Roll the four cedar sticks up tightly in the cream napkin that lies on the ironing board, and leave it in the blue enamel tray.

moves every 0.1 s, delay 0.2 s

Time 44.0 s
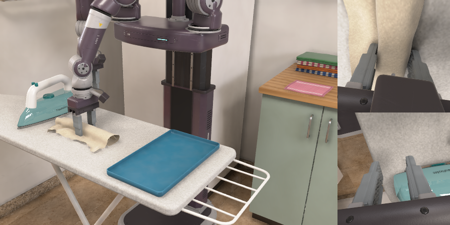C522 R427612578500600500438500421036e432485588 L431634532500600500562500578047e464518550

L501499501500500500497
hold
L501499500500500500497
hold
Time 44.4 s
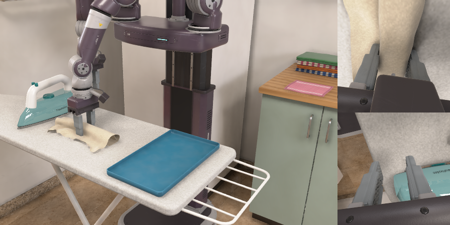C522 R427612578500600500438500421036e432485588 L431634532500600500562500579041e464518550

L501499500500500500497
hold
L501500501500500500497
hold
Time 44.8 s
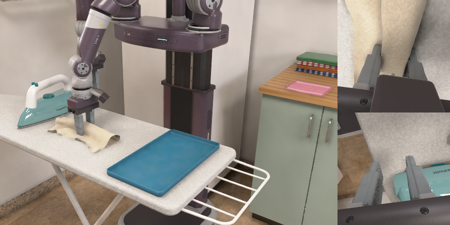C522 R427612578500600500438500421036e432485588 L431634532500600500562500579035e464518550

L501500501500500500497
hold
hold
hold
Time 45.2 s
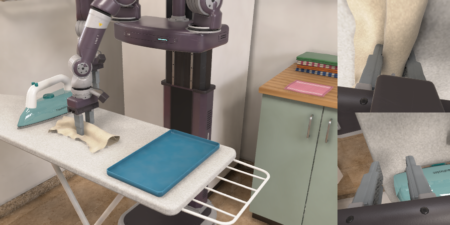C522 R427612578500600500438500421036e432485588 L430634532500600500562500579031e464518550

hold
L502489501
L502476501500499500500
L502466499500494501497
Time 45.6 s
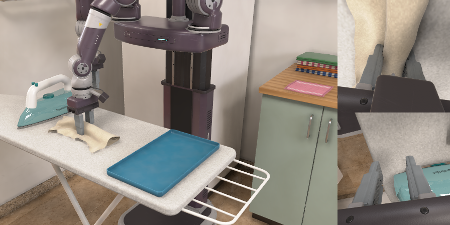C522 R427612578500600500438500421036e432485588 L430634532500600500562500579031e464516550

L506464498500488500508
L515471492501482500500
L525482485501477500497
L534493479501474499500
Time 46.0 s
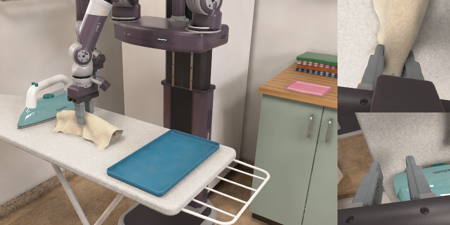C522 R427612579500600500438500421036e432485588 L432621531499600500552501585028e468504550

L540498476500473499497
L537500479500477499500
L522499489500487499497
L507499497
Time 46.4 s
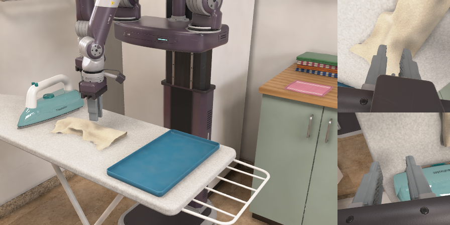C522 R427612578500600500438500421036e432485588 L446618522499600500517500598022e475499542

L500499501499500500497
hold
L501499501500500500497
L501499500
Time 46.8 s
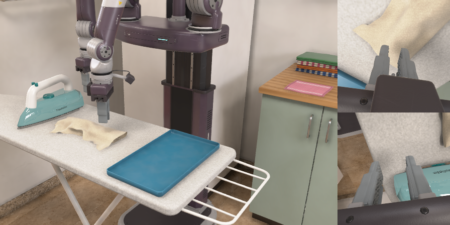C522 R427612578500600500438500421036e432485589 L449618520500600500510500599016e476499541

L501499500500500500497
L501499501
L501499501500500500497
hold
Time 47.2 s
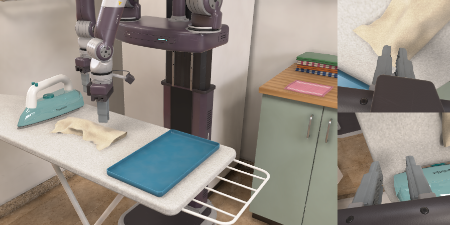C522 R427612578500600500438500421036e432485589 L449618520500600500510500599010e476499541

L500499501500500500540
L494500507500507500540
L486500516500517500540
L477500526499527500540
